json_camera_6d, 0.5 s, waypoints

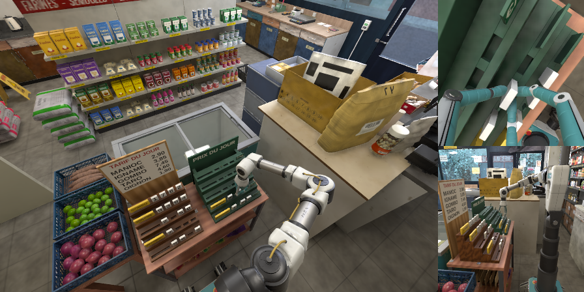R 131 302 1174, -3 64 77, 52 66 -54, 10, tips 0 -13 200, 8 7 201, -8 7 201. Base. Camera 1184, 0 -65 -76
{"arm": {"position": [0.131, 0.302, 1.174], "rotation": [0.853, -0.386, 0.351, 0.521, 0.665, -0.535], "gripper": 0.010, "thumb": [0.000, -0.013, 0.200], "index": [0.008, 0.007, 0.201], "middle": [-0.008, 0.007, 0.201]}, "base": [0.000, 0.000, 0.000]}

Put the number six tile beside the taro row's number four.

{"arm": {"position": [0.131, 0.306, 1.177], "rotation": [0.853, -0.387, 0.351, 0.521, 0.667, -0.533], "gripper": 0.000, "thumb": [0.000, -0.003, 0.197], "index": [0.002, 0.000, 0.197], "middle": [-0.003, 0.000, 0.198]}, "base": [0.000, 0.000, 0.000]}
